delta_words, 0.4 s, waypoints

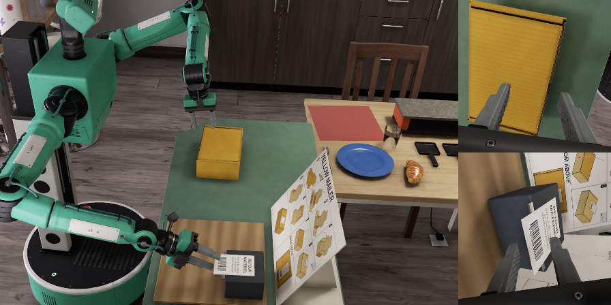R -1 1113 1025, 90 44 -2, 44 -90 -1, 36. L -49 1034 1613, 16 99 -1, -98 16 7, 57. Base. Camera 1208, 2 58 81, 100 -4 0

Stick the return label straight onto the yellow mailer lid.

R right 7 down 4 near 1 tipaway 0 L right 0 tipaway 0 B500500500
